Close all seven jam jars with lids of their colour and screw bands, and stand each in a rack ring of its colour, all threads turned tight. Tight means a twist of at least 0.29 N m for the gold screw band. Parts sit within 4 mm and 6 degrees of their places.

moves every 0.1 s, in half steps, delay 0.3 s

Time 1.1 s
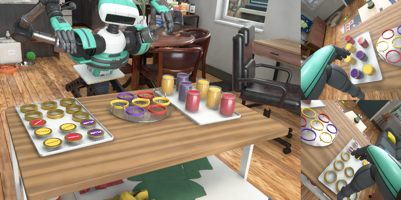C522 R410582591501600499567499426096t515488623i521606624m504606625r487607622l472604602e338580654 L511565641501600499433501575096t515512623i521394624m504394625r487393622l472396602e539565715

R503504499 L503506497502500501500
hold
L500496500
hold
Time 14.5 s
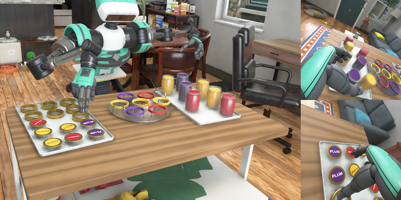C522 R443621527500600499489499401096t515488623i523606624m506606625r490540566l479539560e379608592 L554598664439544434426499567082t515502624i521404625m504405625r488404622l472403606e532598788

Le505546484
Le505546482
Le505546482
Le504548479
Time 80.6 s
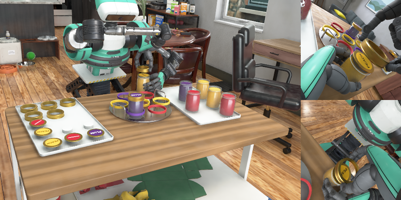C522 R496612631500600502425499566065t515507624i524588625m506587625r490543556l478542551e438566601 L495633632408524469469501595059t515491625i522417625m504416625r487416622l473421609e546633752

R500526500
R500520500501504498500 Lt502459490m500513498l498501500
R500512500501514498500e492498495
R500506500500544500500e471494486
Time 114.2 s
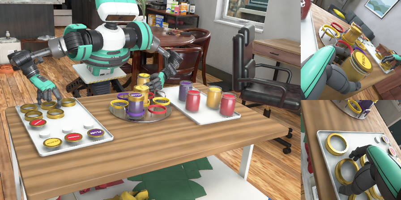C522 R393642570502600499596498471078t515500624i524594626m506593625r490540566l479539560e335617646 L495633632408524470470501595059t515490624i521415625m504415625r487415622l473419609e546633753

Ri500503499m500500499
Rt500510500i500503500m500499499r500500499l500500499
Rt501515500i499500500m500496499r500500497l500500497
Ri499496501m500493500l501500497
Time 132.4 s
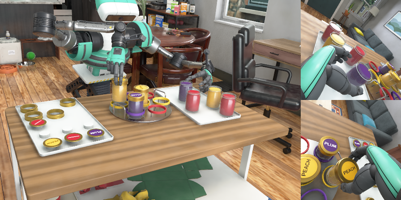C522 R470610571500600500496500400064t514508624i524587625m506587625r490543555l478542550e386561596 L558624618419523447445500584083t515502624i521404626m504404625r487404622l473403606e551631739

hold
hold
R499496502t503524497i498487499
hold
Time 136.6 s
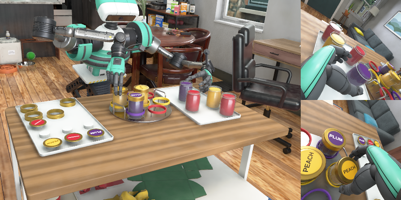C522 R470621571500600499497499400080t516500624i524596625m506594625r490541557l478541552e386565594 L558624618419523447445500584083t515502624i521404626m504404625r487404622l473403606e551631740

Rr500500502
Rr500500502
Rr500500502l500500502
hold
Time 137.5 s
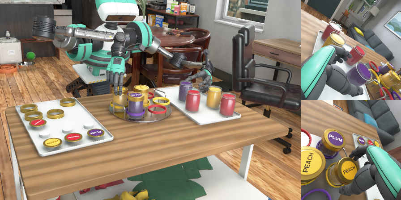C522 R470620571500600499497499400079t515500624i524594625m506594625r490540566l479539559e386565594 L558625617419523447445500584083t515502624i521404626m504404625r487404622l473403606e551631739

R478474415500506500500m500499500 L461530473
R473492393500508500500r500500501l500500501e495510497 L470524481
R470508384500510500500t500499500e500510496 L481514488t500497500m500502500r500501500l500508503
R468526380500510500500 L492506495t500492500i500506500m500507500r500507500l500514503
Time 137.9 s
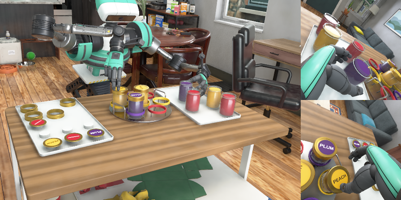C522 R468613563500600499494499400069t515505625i524589626m506591625r490540566l479539559e385564595 L551630612418524448446501584083t515502624i521404626m504404625r487404622l473403606e550634737

R469540381498508499500 Lt500487500i500511500m500512500r500512500
R471552382498508499500 Lt500488500i500511500m500512500r500512500
R470556386497510501500 Lt500488500i500510500m500512500r500512500l500505500
R472556392497510501500e536524485 Lt500501500m500501500r501500500l500501500
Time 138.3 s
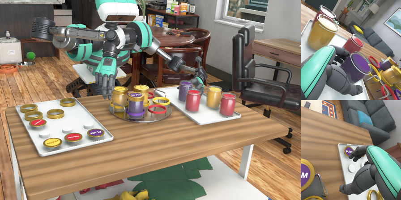C522 R462615539500600500488500401072t515503625i524591625m506591625r490540567l478539560e384566594 L547633610418524448446501584074t515497624i521408626m504409625r487408622l473414609e549636735

R475552401498508499500e539520487 Lt501487499i500503499m500502499r500501500l500499500
R480540423498506499500 Lt502469496i500509499m500505499r500502499
R487528449 Lt503456490i499516498m500510498r500505499
R494514475 Li499518498r501506499
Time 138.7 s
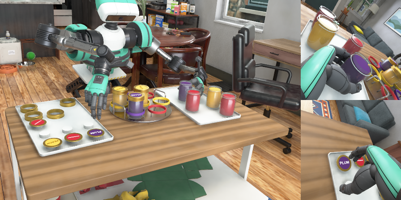C522 R456626517500600500482500402072t515503625i524591625m506591625r490540567l478539560e390572591 L547633610418524447446501584063t515494624i521417626m504416626r487416622l473419609e549636735

Lt502459489i499522497m501514497l500502500
hold
R500500500
Li500522497
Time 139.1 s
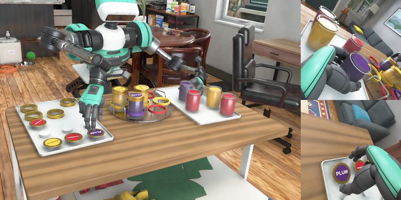C522 R454631507500600500480500402072t515503625i524591625m506591625r490540567l478539560e396575589 L547633610418524447446501584059t516489624i521416625m503415625r487415621l473417609e548635735

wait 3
R500504500
R500512500
R502524501
R502532501
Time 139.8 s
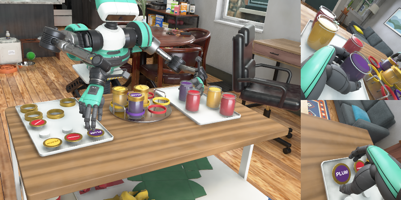C522 R454632507501600500480500402072t515503625i524591625m506591625r490540567l478539560e395575589 L547633610418524447446501584059t516489624i521416625m504415625r488415621l473419609e548635735

R500534500
R500528500
R499518502 Lt501460489
R499510502e498514496
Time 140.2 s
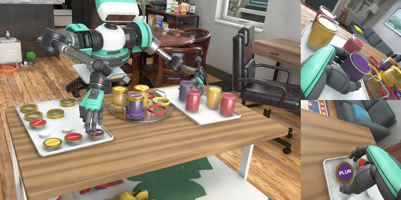C522 R454637507500600500479500402072t515503625i524591625m506591625r490540567l478539560e396577589 L547633610418524447446501584059t516489624i521416625m504415625r488415621l473419609e548635735

hold
R500502500
hold
Rt500502500i500496500m500497500
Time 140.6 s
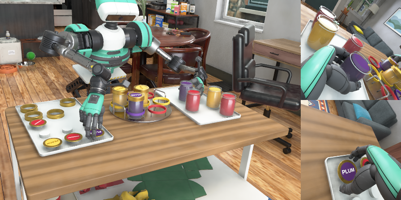C522 R454640507501600500479500402072t515503625i524591625m506591625r490540567l478539560e396579588 L547633610418524448446501584059t516489624i521416625m504415625r488415621l473419609e548636735

Rt500504500i500494500m500495500
Ri500494500m500495500
Rt500504500i500495500m500495500
Rt500504500m500496500
Rt500504500m500497500
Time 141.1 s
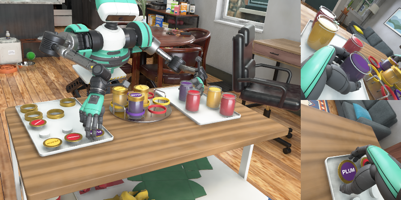C522 R454640507501600500479500402068t515505625i524587625m506588625r490540567l478539560e396580588 L547633610418524447446501584059t516489624i521416625m504415625r488415621l473419609e549636735

Rt500501500m500499500r500500499
Rr500500498l501500499
Rl501500498
Rt500502500i500498500r500500498
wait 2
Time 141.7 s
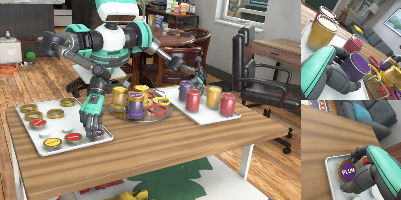C522 R454640507501600500479500402060t515508625i524583625m506584625r490540565l479539559e396580588 L547633610418524447446501584059t516489624i521416625m504415625r488415621l473419609e548636735

R500494500m500499500 L500492500
R501488503 L499484502
R505476515500496500500l500501499 L491474504
R508464531500492500500 L479468510500502500500
R517452556500484500500 L455470519498506499500
R524446577500478500500 L435480527498510499500
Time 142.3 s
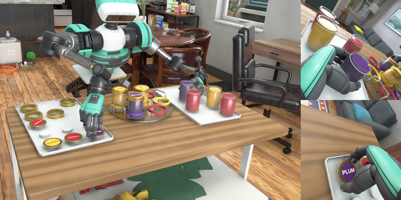C522 R455640507501600500479500402060t515508625i524583625m506583625r490540564l479539558e396580588 L547632610418524448446500584059t515489624i521416625m504415625r488415621l473419609e549635735

R530442590500474500500 L416490534500512500500e501490536
R533440597500472500500 L409496539500514500500e500488540
R534438600502472501500 L403498540500514500500
R534438602502472501500e477476514 L402500539500514500500
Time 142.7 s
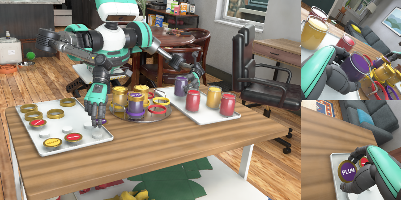C522 R458631517500600499489499401060t515508625i524583625m506583625r490540564l479540557e389576590 L539627613417524450449501586059t515489624i521416625m504415625r488415621l473419609e549634739

R533440601503472499500e480478513 L402500539498514499500
R534442602503470499500e485478512 L404500539498514499500
R536450604502470501500e492482509 L407500538500514500500
R537460606502470501500e497482508 L416504534500514500500
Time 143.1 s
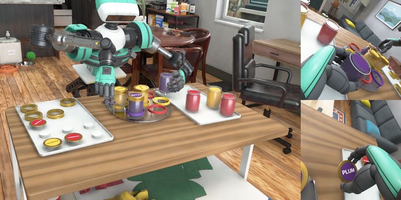C522 R465619537500600499509499400060t515508625i524583625m506583625r490540564l479540557e382572593 L520627621412524458457501590059t515489624i521416625m504415625r488415621l473419609e549631747

R537476609502472501500e501484506 L432516528500510500500
R538486612503472499500e507484504 L455522519500506500500
R540496613503470499500e512482503 L476526511500504500500
R540504616502470501500 L490526505
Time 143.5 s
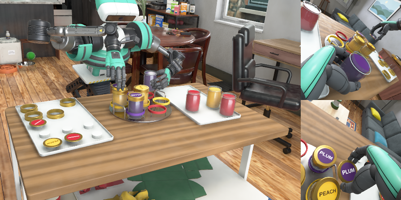C522 R472609558500600499529499404060t515508625i524583625m506583625r490540564l479540557e380569595 L501628629409524466466501594059t515489624i521416625m504415625r488415621l473419609e549630751

R540508616500470500500 L499518502
R540512616501472498500 L500510500
R538510615501472498500
R538512615502470501500e544474502
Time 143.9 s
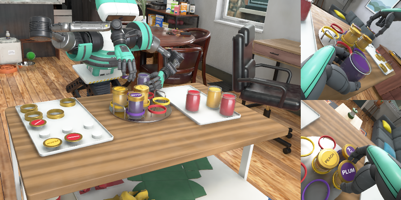C522 R479608580500600499548499412060t515508625i524583625m506583625r490540564l479540557e382565595 L495633632408524469469501595059t515489624i521416625m504415625r488415621l473419609e547632753

R538514615502470501500e552472504
R538514612503470499500e558476506 L502502501
R536512604501474498500e560478507
R532512594501476498500e558480509
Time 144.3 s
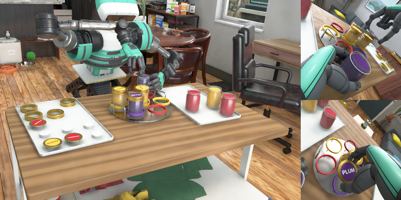C522 R487610603500600499564499423060t515508625i524583625m506583625r490540564l479540557e390561595 L495634632408524469469502595059t516489624i521416625m504415625r488415621l473419609e546632753

R526510571500482500500e547482508
R515506547502488501500e532490506
R508502521502494501500
hold
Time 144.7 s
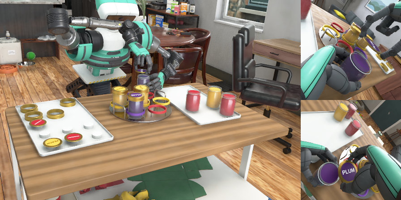C522 R494613625501600499577499437060t515508625i524583625m506583625r490540564l479540557e402556597 L495634632408524469469502595059t516489624i521416625m504415625r488415621l474419609e546632753

hold
R500498500501500498500
hold
hold
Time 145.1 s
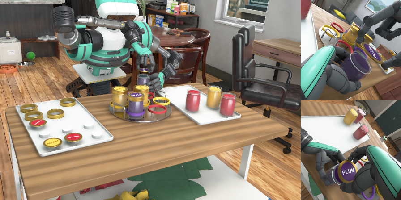C522 R497614631500600499581499441060t515508625i524583625m506583625r490540564l479540557e407555597 L495634632408524469469502595059t516489624i521416625m504415625r488415621l474419609e546632753

R500504500
R500510500
R500520500
R501526503497500501500 Lt500460489m500515497l498500500
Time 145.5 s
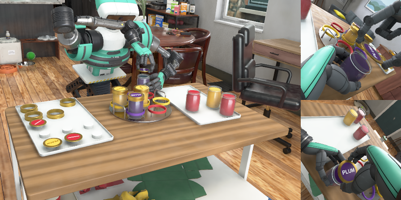C522 R497614631501600500581499441060t515508625i524583625m506583625r490540564l479540557e406555597 L495634632408524469469502595059t516489624i521416625m504415625r488415621l474419609e546632753

R501526503
R500524500
R500516500
R500510500t501502500
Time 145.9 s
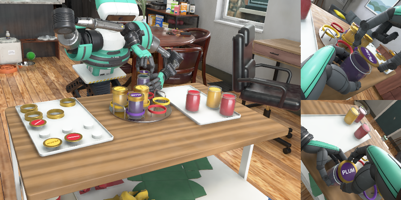C522 R497617631501600499581499441060t515508625i524583625m506583625r490540564l479540557e407556597 L495634632408524469469502595059t516489624i521416625m504415625r488415621l473419609e546632753

Rt500501500i500499500
Rt500499500i500501500m500501500
R500500500t500498500i500502500m500502500
Rt500498500i500503500m500503500
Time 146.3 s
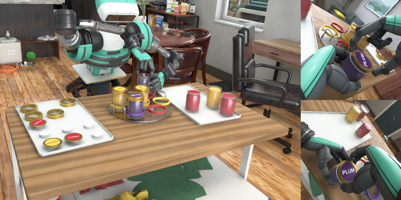C522 R497621631501600498581499441060t515508625i524583625m506583625r490540564l479540557e409557596 L495634632408524469469502595059t515489624i521416625m504415625r488415621l473419609e546632753

Rt500497500i500503500m500503500
Rt500496500i500506500m500505500r500500501l500500501
Rt500497500r500500502
Rm500503500l500500502
hold
Rm500501500l500499501
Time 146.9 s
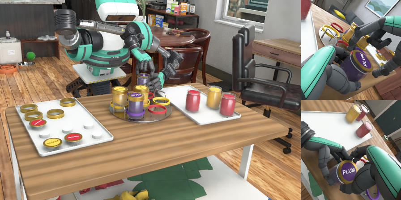C522 R497621631501600498581499441068t515504625i524587625m506587625r490540564l479540557e409557596 L495634632408524469469502595059t515489624i521416625m504415625r488415621l473419609e546632753

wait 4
R500500500
hold
hold
R499494497
R496486495t500497500i500503500m500503500
R482480484500498500500
R464480467500496500500e435510494
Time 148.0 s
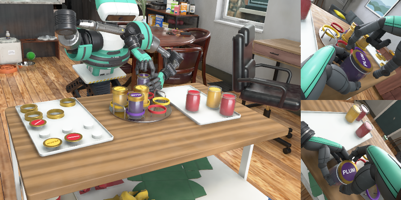C522 R497621631501600498581499441073t515503625i524591625m506591625r490540566l478539559e409557596 L495634632408524469469502595059t515489624i521416625m504415625r488415621l473419609e546632753

R440484445500494500500e397526491
R422490429500492500500e371548494
R411494417500490500500e356570503
R406498414502490501500e355582519
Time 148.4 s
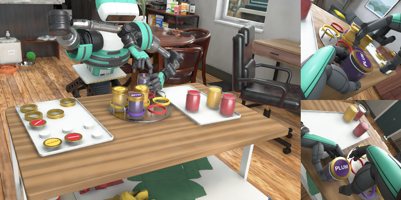C522 R492618626501600498582498443078t515500625i524593625m506593625r490540566l478539559e402558595 L495634632408524469469502595059t515489624i521416625m504415625r488415621l473419609e546632753

R404500413502490501500e363588536
R406502414500490500500
R406506414499490502500
R406514414499492502500
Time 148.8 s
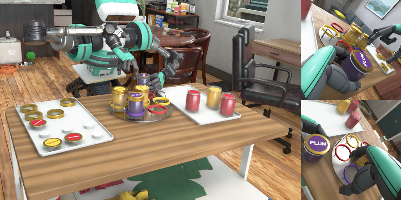C522 R474617610501600499586499449078t515500625i524593625m506593625r490540566l478539559e374571596 L495634632408524469469502595059t515489624i521416625m504415625r488415621l473419609e546632753

R406520414499490502500
R406524414499490502500
R407526415499490502500
R407526415499490502500e468548551
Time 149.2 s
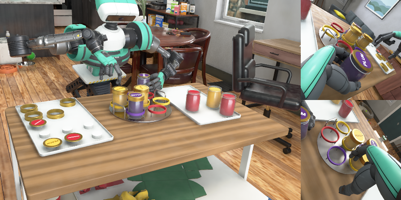C522 R455619593502600499589498454078t515500625i524593625m506593625r490540566l478539559e352589607 L495634632408524469469502595059t515489624i521416625m504415625r488415621l473419609e547632753

R407528415499490502500e476540542
R407526415499490502500e487526527
R406528417499490502500e493518519
R408526418500490500500
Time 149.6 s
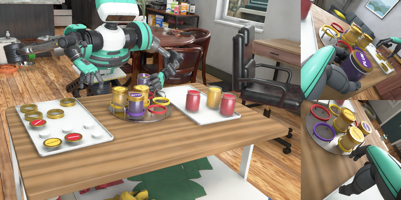C522 R436624575502600499592498461078t515500625i524593625m506593625r490540566l478539559e342601620 L495634632408524469469502595059t515489624i521416625m504415625r488415621l473419609e546632753

R413526421500490500500 Lt499460489r501507500
R422524429499492502500
R443516447499494502500
R462510466499496502500
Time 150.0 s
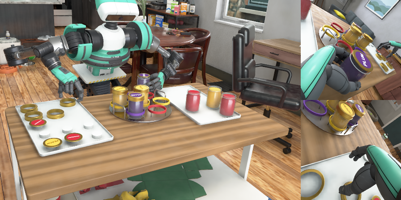C522 R417630559503600500594497467078t515500625i524593625m506593625r490540566l478539559e340605624 L495634632408524469469502595059t515489624i521416625m504415625r488415621l473419609e546632753

R482504484
hold
hold
hold
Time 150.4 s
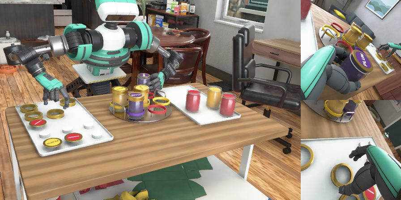C522 R406633549502600500596498471078t515500625i524593625m506593625r490540566l478539559e340604623 L495634632408524469469502595059t515489624i521416625m504415625r488415622l473419609e546632753

hold
R502504501e500506500
R502512501e502512501 L500504500500500500500
R502524501e500512504
R501528498
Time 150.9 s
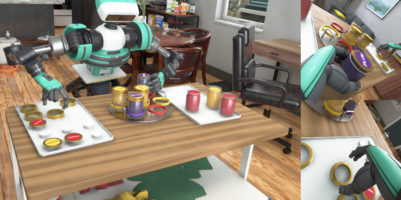C522 R406633549502600499596498471078t515500625i524593625m506593625r490540566l478539559e340603623 L495634632408524469469502595059t515489624i521416625m504415625r488415622l473419609e546632753

R499536502
R500530500
R500520500
R500510500
